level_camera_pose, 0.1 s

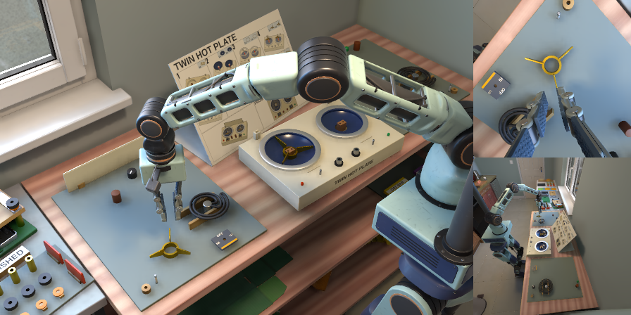R -169 977 903, 1 100 1, -99 1 -13, 19. Base. Camera 1085, -1 67 75, 100 1 0
R458744476501600501401501487019 B500500500

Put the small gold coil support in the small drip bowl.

R456748474500600500401500490019
